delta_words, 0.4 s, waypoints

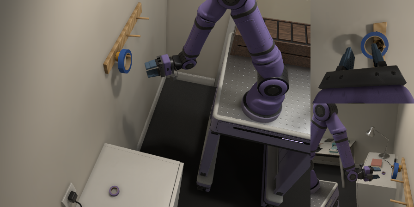R -42 933 946, -97 13 -22, -12 -99 -7, 47. Camera 2064, -1 78 62, 100 1 0

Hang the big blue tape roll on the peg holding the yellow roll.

R right 12 up 1 near 4 tipaway 0
